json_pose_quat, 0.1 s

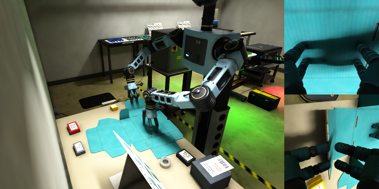R 407 -233 55, -1 47 -88, -1 88 47, 6, tips 19 -10 107, 19 13 109, -19 13 109, -19 -10 107. L 403 37 16, 0 0 -100, 1 100 0, 98, tips 19 56 131, 19 -58 131, -19 -56 131, -19 56 131. Base. Camera 774 840 689, -33 -83 -46, -93 37 -1
{"right": {"position": [0.407, -0.233, 0.055], "rotation": [0.005, 0.009, -0.970, -0.241], "gripper": 0.006, "thumb": [0.019, -0.010, 0.107], "index": [0.019, 0.013, 0.109], "middle": [-0.019, 0.013, 0.109], "ring": [-0.019, -0.010, 0.107]}, "left": {"position": [0.403, 0.037, 0.016], "rotation": [0.002, 0.007, 1.000, -0.001], "gripper": 0.098, "thumb": [0.019, 0.056, 0.131], "index": [0.019, -0.058, 0.131], "middle": [-0.019, -0.056, 0.131], "ring": [-0.019, 0.056, 0.131]}, "base": [0.000, 0.000, 0.000]}

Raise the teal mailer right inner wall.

{"right": {"position": [0.408, -0.255, 0.046], "rotation": [0.005, 0.009, -0.966, -0.256], "gripper": 0.008, "thumb": [0.019, -0.011, 0.109], "middle": [-0.019, 0.014, 0.109], "ring": [-0.019, -0.012, 0.110]}, "left": {"position": [0.402, 0.038, 0.004], "rotation": [-0.002, 0.006, 1.000, 0.002], "gripper": 0.099, "thumb": [0.019, 0.055, 0.131], "index": [0.019, -0.061, 0.131], "middle": [-0.019, -0.056, 0.132], "ring": [-0.019, 0.054, 0.132]}}
